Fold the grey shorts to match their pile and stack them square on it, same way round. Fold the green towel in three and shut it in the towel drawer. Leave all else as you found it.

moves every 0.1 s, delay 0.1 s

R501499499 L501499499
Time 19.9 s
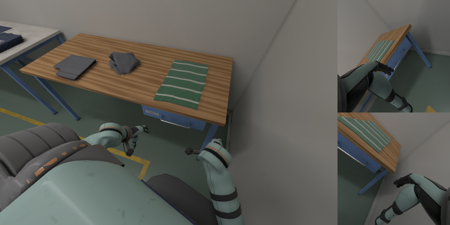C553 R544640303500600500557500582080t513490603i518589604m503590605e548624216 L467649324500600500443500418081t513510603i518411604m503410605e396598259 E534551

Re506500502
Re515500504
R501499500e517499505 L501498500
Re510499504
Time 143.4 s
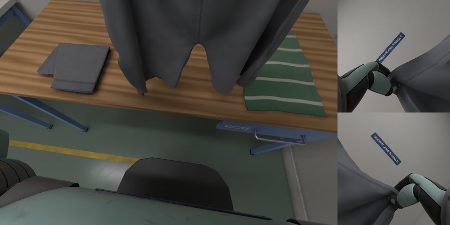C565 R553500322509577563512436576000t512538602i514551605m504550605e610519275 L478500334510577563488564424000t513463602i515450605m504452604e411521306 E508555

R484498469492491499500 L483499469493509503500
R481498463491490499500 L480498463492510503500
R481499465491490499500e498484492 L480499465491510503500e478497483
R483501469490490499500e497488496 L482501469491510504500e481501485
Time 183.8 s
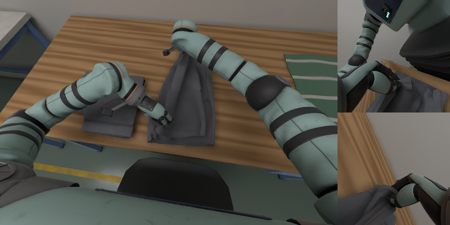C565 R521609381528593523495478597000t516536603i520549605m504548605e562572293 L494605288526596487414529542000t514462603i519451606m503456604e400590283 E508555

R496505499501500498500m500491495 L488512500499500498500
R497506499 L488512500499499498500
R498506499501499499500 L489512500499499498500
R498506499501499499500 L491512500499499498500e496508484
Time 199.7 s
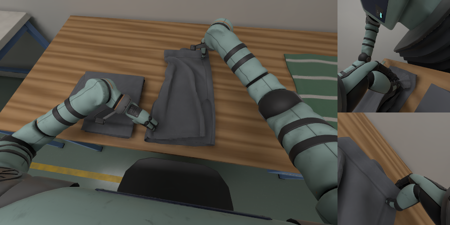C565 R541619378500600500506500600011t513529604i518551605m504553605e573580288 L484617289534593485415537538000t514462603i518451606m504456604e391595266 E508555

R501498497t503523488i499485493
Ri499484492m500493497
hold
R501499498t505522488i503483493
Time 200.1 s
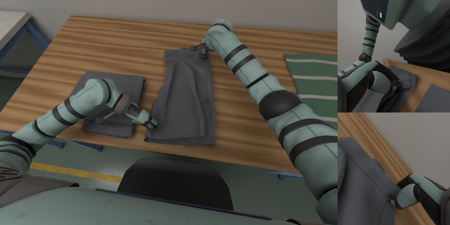C565 R541619377500600500506500600000t512536602i514548604m503549603e573581287 L484617289534593485415537538000t514462603i518451606m504456604e391595266 E508555

Rm501494498
R501498498t505523488m501493498
Ri503482492
hold
Rt504524487i502481492m501492497
Ri500481491
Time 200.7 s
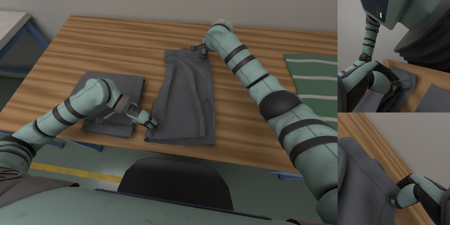C565 R541619377500600500506500600000t513536602i517549604m503548604e574581287 L484617289534593485415537538000t514462603i518451606m504456604e391595266 E508555

Rt503524487
Ri499480491m500492496
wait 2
Rm500491496
hold
R502495498
R503492498t505524487
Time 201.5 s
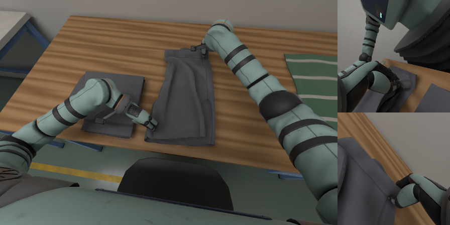C565 R541619377500600500506500600000t512537602i518547605m503547604e574581287 L484617289534593485415537538000t514462603i518451606m504456604e391595266 E508555

R504492498
R505492498
R506494498i498480490
R506496498
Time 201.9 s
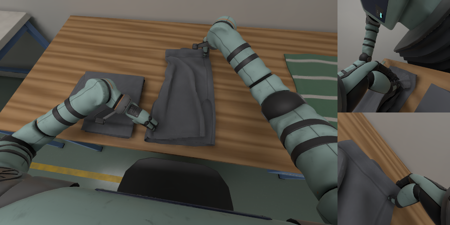C565 R542617377500600500506500600000t512538602i518548605m503547604e575581287 L484617289534593485415537538000t514462603i518451606m504456604e391595266 E508555

R507497498t505524486
R509498498
R510498497
R511499497
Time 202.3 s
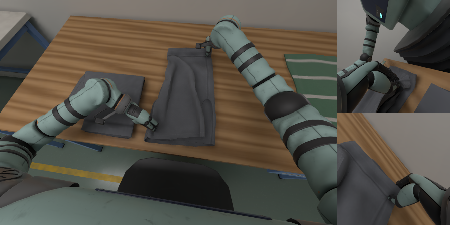C565 R545616376500600500506500600000t512538602i518548605m503547604e577581286 L484617289534593485415537538000t514462603i518451606m504456604e391595266 E508555

R513499497e509498498
R514499497
R515500496
R515501497
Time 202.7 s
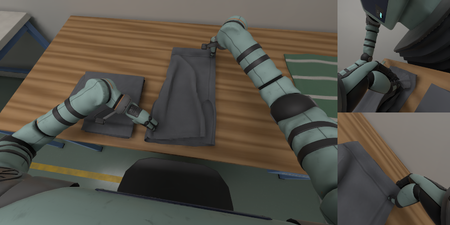C565 R551617375500600500506500600000t512538602i518548605m503547604e581581285 L484617289534593485415537538000t514462603i518451606m504456604e392595266 E508555

R509500498
hold
hold
hold
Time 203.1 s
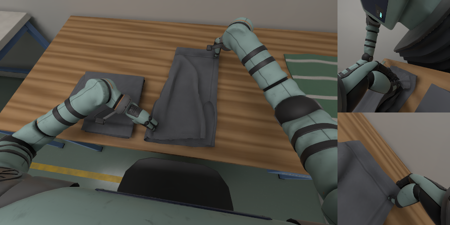C565 R554617375500600500506500600000t512538602i518548605m503547604e584582284 L484617289534593485415537538000t514462603i518451606m504456604e391595266 E508555

R500497499500501501500
R501492498500500505500
R502487497501500508500
R502485497501500510500
R502484497501500510500
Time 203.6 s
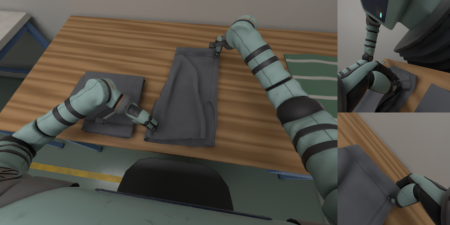C565 R555615374494600501507500600000t512538602i518548605m503547604e585582283 L484617289534593485415537538000t514462603i518451606m504456604e392595266 E508555

R503485497501500510500
R502486497500500511500
R502486498500500511500
R503486498501500510500
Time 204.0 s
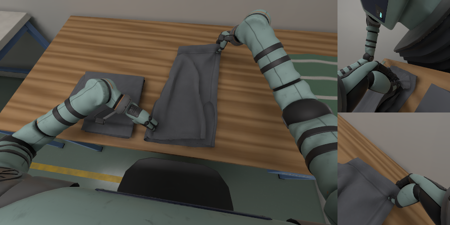C565 R555609374478597501507500600000t512538602i518548605m503547604e589582282 L484617289534593485415537538000t514462603i518451606m504456604e391595266 E508555

R503486497501500511500
R503485497501500512500
R504485497501500513500
R505486497501500513500
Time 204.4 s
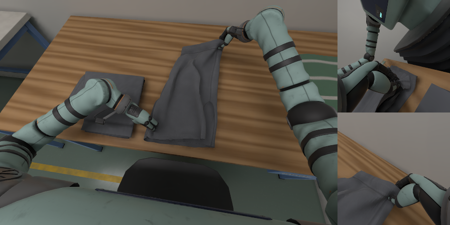C565 R555603373462592503507500600000t512538602i518547605m503547605e591582280 L484617289534593485415537538000t514462603i518451606m504456604e391595266 E508555

R506489497501500513500
R506492498501500513500
R507498498500500512500
R508505498500500512500
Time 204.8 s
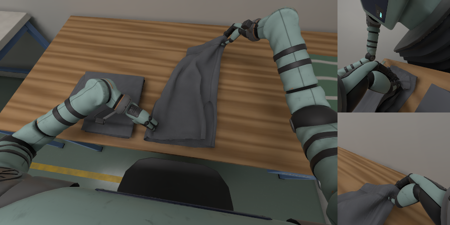C565 R556599372446584504507500600000t512538602i518547605m503547605e594584278 L484617289534593485415537538000t514462603i518451606m504456604e391595266 E508555

R509510499501500512500
R511513500501500511500
R511514500501500511500
R510514499501501511500
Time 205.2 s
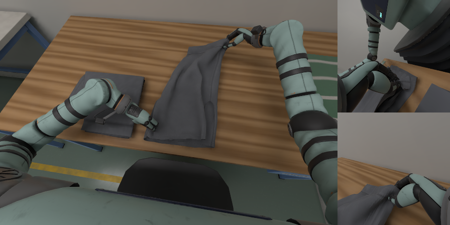C565 R560602373430572504506500600000t512538602i518547605m503547605e593587275 L484617289534593485415537538000t514462603i518451606m504456604e391595266 E508555

R508513499501501508500
R507512499501500505500
R506511499500500504500
R506511499500500503500
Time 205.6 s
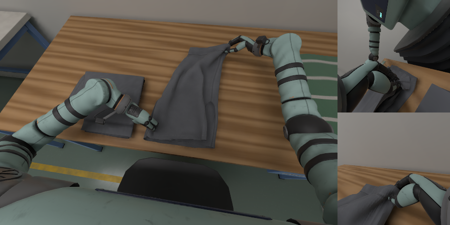C565 R564609373422562505507500600000t512538602i518547605m503547605e592590274 L484617289534593485415537538000t514462603i518451606m504456604e391595266 E508555

R506511500501500503500
R505510500501500503500
R503506499500501502500
hold
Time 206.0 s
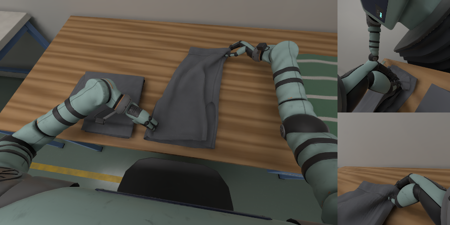C565 R566614373418558505506500600000t512538602i518547605m503547604e590590275 L484617289534593485415537538000t514462603i518451606m504456604e391595266 E508555

hold
hold
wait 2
R501498499500499500500t504522488i498482491 Lt502478488i498522490m500507497
Rt502511495i499490495m500496498 L500499499t501489495i499514494m500502498
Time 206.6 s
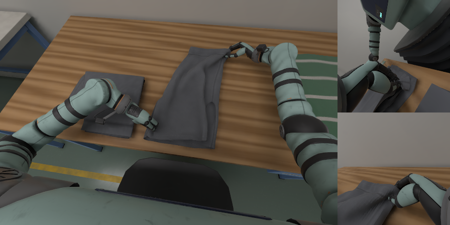C565 R566615373418557506507500600000t512538602i518547605m503547604e590590274 L484617289534593485415537538000t514462603i518451606m504456604e391595266 E508555

R500498499t501497501i499499499m500501500 Lt499503500i499504498m500497500
Rt500492502i498502500m500502501 Lt499508502i499500499m500495501
Rt501491503m500502501 Lt498509502
Rt501492502i500502501 Lt499508502m500497501
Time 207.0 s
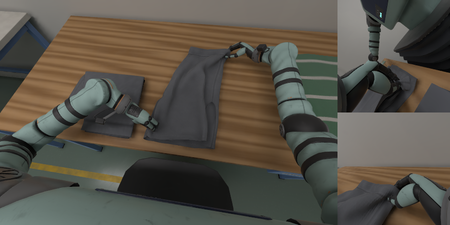C565 R566615373418557505506500600000t512536603i518548605m503548605e590590275 L484618289534593485415537538000t514464603i518452606m504454604e391595266 E508555

Rt501493500i500505500m500505500 Lt500506500i500496500m500496500
Rt500496500i500504500m500504500
R500499499
L500499499t500501500
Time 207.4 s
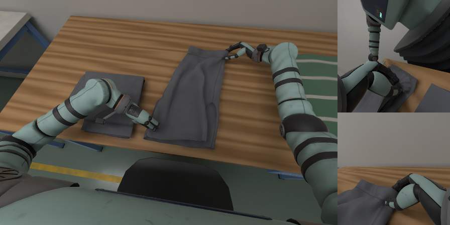C565 R566615373418557505507500600014t513526605i518552605m503552605e590590275 L484618289534593485415537538012t513473604i518449605m503448605e391595266 E508555

Rt500497500i500504500m500504500 Lt500504500i500496500m500496500
R500498499
L500499499t500503500
hold
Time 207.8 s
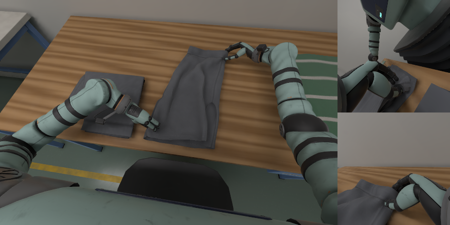C565 R567615373418557505507500600020t513523605i517556605m503556605e590590275 L484618289534593485415537538018t512476604i518446605m503445605e391595266 E508555

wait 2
R500498499t500496500i500504500m500504500 Lt500504500i500496500m500497500
hold
R500498500t500496500m500504500 Lt500506500i500494500m500494500
Rt500494500i500505500m500505500 L499499499i500495500
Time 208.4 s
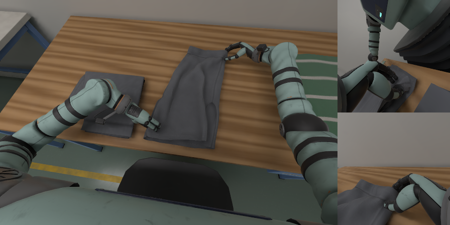C565 R567615373418557505507500600027t513520605i518560605m503559605e590590275 L484618289534593485415537538025t512480604i518442605m503442605e391595266 E508555

R500498500t500496500i500503500 Lt500505500i500495500m500495500
R501499500t500493500i500507500m500507500 Lt500505500i500495500m500495500
R501499500t500497500i500503500m500503500 Lt500505500i500496500m500495500
R500498501t500493500i500507500m500507500 L500499500t500506500i500494500m500494500
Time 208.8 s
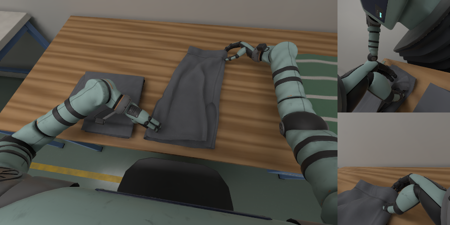C565 R567615374418557505506500600037t513515605i518564605m503565605e589589276 L483618289534593485415537538037t512485604i518436605m503436605e391595266 E508555

R501495502500500498500t500497500i500502500m500502500 L499497500501498501500i500496500
R502491503500500494500t500492500i500507500m500507500 L499492499502495503500t501505500i500495500m500495500
R503487505500501491500t500497500i500503500m500502500 L498487499502493505500t501504500
R504482507500501490500t500492500i500508500m500507500 L498482500502492506500t500505500i500496500m500496500
